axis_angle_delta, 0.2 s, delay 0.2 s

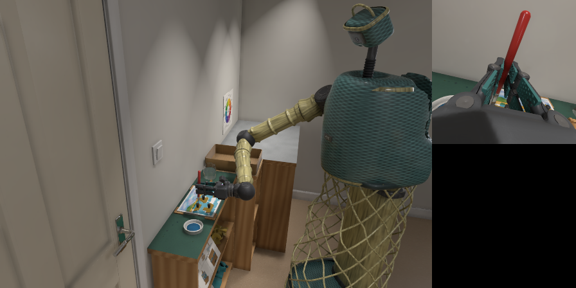R 787 -126 164, 87 -49 -9, -50 -87 -2, 12. Camera 1033 1161 944, -23 -89 -38, -97 24 1

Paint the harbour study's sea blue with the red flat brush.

position: -0.5 -1.4 -3.3; rotation: -0.38 -0.86 -0.34 0.6; gripper: 0.0
